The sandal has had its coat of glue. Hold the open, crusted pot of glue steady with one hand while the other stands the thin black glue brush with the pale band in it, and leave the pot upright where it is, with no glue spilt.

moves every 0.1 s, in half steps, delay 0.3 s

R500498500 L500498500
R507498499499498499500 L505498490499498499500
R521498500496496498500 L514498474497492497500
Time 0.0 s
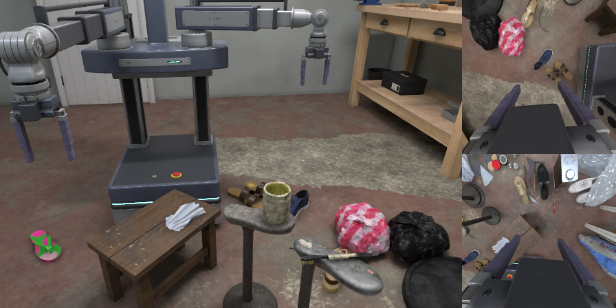C526 R395584420500600500400500490080e393522445 L581584584500600500400500490080e557522590

R540498499494492497500 L526498452495486494500
R554498500492488497500 L536498432490480492500
R567498499490486495500 L542496416488476492500
R578496499487484495500 L546494402485472492500
R582496501486484494500 L543494393485472492500
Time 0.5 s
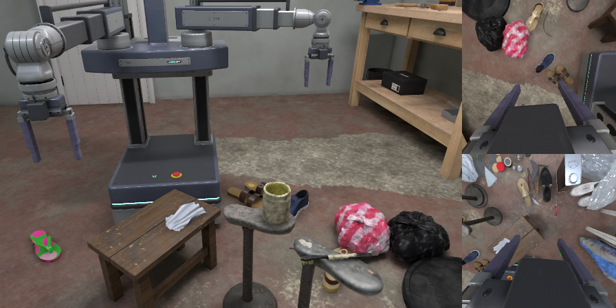C526 R404584420502600495401501484080e398522447 L587584573504600496402503480080e560522584

R583494505486484494500 L541492390483472494500
R585494507488484492500 L535492387482472495500
R583494508488482492500 L532490387480470496500
R584492510488482492500 L528490385480470499500
R582492512488484492500 L524488386480472499500
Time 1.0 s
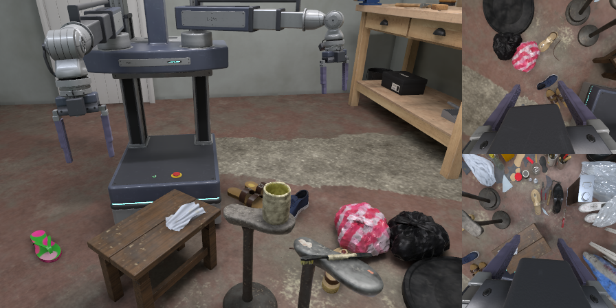C526 R425583420508599485405504470080e412522453 L597583546512598484410504456080e566522568

R584490515488484492500 L520488385479472500500
R583490517488484492500 L514486385479474500500
R581488518488484492500 L510486386479474503500
R581488521488484492500 L507484383478474506500
R580488522488484492500 L503484384478474506500
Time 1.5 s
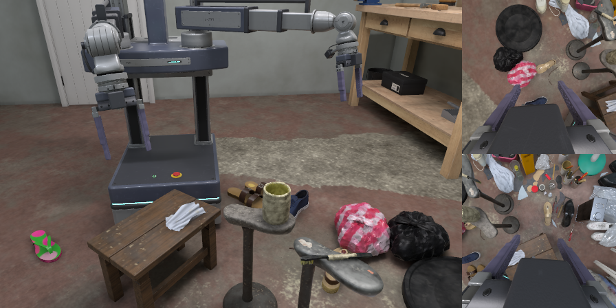C526 R444582423516596477410505457080e426522461 L602581520516595473423495437080e570522549

R581486524488484492500 L499482382478474506500
R580486525488484492500 L493482385478474509500
R579484528488486492500 L491482383477476510500
R576484531489486491500 L489480383478476512500
R576484533489484491500 L484480387478476512460
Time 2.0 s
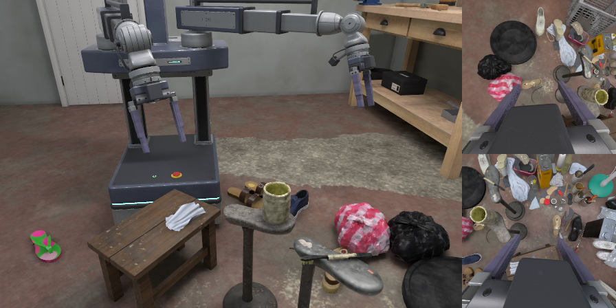C526 R465579428525592470417505445080e438522470 L602578490519590460440478423080e571522530

R575482535489484491500 L478480387480476513460
R576482536488486492500 L477478386478478515460
R575482538489486491500 L473478387479478516500
R573480539489486491500 L470478390478478517500
R572480540489486491500 L466478391479480519460
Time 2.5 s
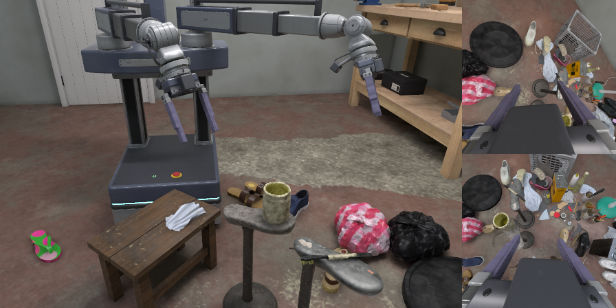C526 R486576437536586464426503433080e450522480 L598574458518583447462456419079e569522511

R570480544489486491500 L464476392479480519500
R567478544489486491500 L461476392479480519500
R567478547488486490500 L456476392479480522500
R563478545489486491500 L457478402482482522500
R557480542490488492500 L459478413485484519500
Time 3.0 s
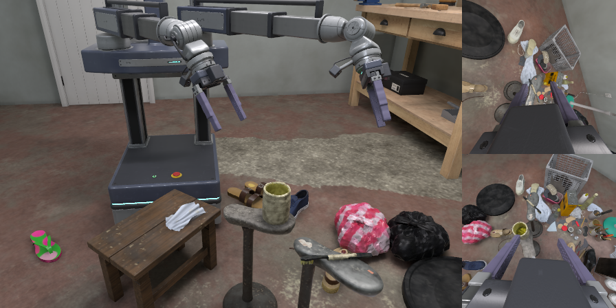C526 R505571448547579461435502424080e459522491 L589569430515575436486437423034e563522492

R545484535493492493500 L465480432487488515500
R531486526495494494500 L473484449490492512500
R518490516 L483490469493494507500
R505494506499498499500
R499496501
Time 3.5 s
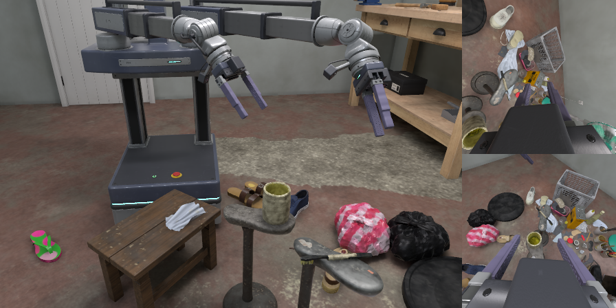C526 R517568456555574460441500419080e466522500 L580566412512570429505429430034e558522477

L499496501
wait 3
L499496501
hold
hold
R499498501 L499498501
R499504501e500506500 L499504501e500506500
R499512501e500516500 L497512500e500516500
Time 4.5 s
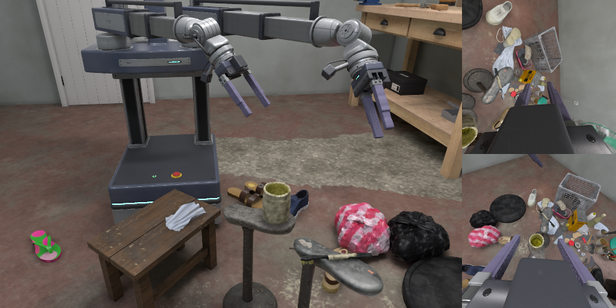C526 R517568457555573460441500419080e466522501 L580565411513569429506428431034e557522476

R500522500e500526500 L497522500e500526500
R500532500e500534500 L497530500e500534500
R499540501e500542500 L499540501e500542500
R499548501e501546499 L499548501e501546499
R499554501e503548497 L499556501e503548494
R497556500e504548496 L499556501e503548494
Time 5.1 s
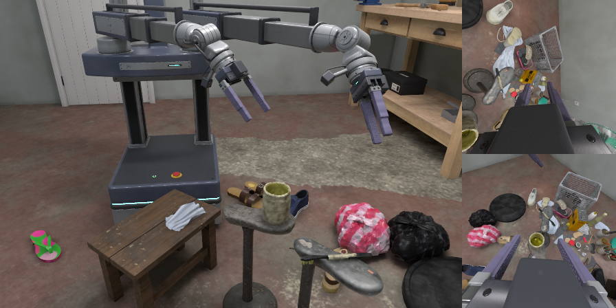C526 R517573457555573460441500419080e466528501 L579571411513569429506428431034e557528476

R497554500e503548497 L499554501e502548496
R497552500e503548497 L499552501e500548497
R499550501e501548499 L497550500e501548499
R499554501e501548499 L497552500e502548496
R500554500e501548499 L499552501e501548499
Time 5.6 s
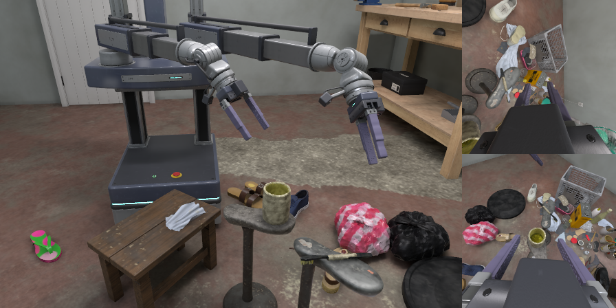C526 R517587457554574461441500419080e467541500 L579584411513570430506429430034e557541476

R500552500e501548499 L500552500e501548499
R499552501e500548500 L500550500e501548499
R499552501e500548500 L499552501e501548499
R499552501e500548500 L499552501e501548499
R499552501e500548500 L499552501e501548499
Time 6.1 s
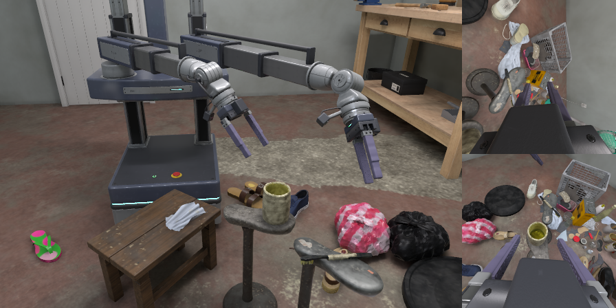C526 R517601457554575461441500419080e467554500 L580598411513571430506429429034e557554475

R499552501e500548500 L500552500e501548499
R499550499e499548499 L499550501e501548499
R499550499e499548499 L499548501e500548500
R499552501e501548499 L497552500e501548499
R499550501e500548500 L499550499e501548499
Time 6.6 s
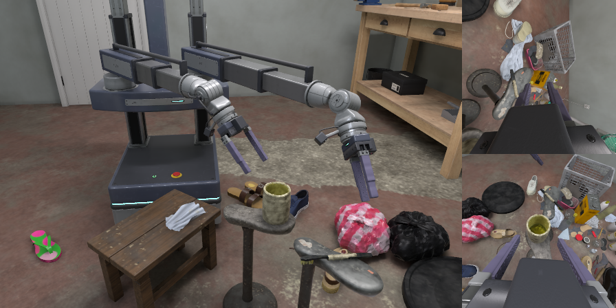C526 R517612457554575461441500419080e467566500 L580609411513571430506429429034e557566475

R499550501e500548500 L499550499e501548499
R499552499e500548497 L499550501e501548499
R500552500e501548499 L499550501e501548499
R499552501e501548499 L499552501e501548499
R499550501e500548500 L500550500e501548499
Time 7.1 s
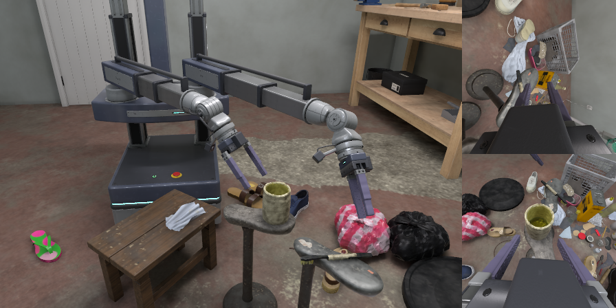C526 R517625457554575461441500419080e467578500 L579623411513570430506429430034e557578475

R499548501e497548500 L500548500e501548501
R500540500e494548503 L500540500e500548506
R500530500e494538503 L499530501e500538506
R499518499e496524501 L499518501e500524503
R499506501e499510499 L499506501e500510500
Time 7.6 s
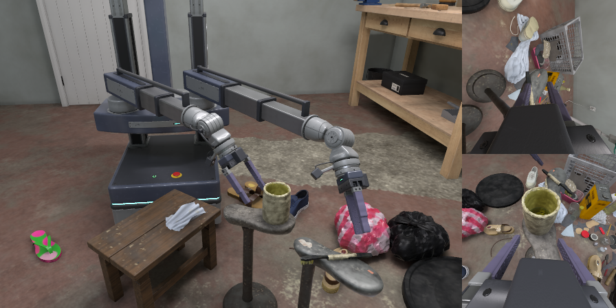C526 R517637457555574461441500419080e467591500 L580635411513570430506429430034e557591476

R499500501
hold
hold
R509498495 L502504496504500502500
R520500487501500501500 L505512493510500502500
